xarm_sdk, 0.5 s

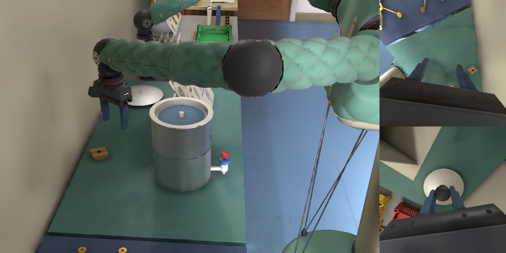R 864 -469 188, -2 0 -100, 69 72 -1, 34. L 846 270 343, 0 0 -100, 82 -58 0, 67. Base. Camera 550 1469 1058, 5 -85 -52, -100 -6 0
right.set_servo_cartesian([864.1, -468.8, 187.8, -179.6, -0.8, 136.2])
right.set_gripper_position(263)
left.set_servo_cartesian([845.5, 270.2, 343.2, -179.9, -0.1, 54.7])
left.set_gripper_position(515)
base.move(0.0, 0.0, 0.0)

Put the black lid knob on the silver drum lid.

right.set_servo_cartesian([919.3, -527.1, 92.8, -179.8, -0.3, 171.2])
right.set_gripper_position(0)
left.set_servo_cartesian([845.5, 270.4, 343.0, -179.9, 0.0, 54.7])
